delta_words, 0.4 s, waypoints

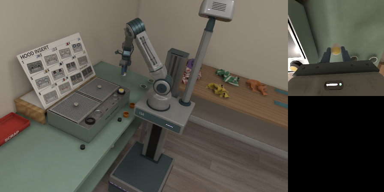R -26 843 1550, -1 100 1, 40 0 92, 34. Base. Camera 1834, 9 56 83, 99 -16 0

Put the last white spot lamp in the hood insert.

R left 38 up 23 near 148 tipaway 0 close 34 B500500500
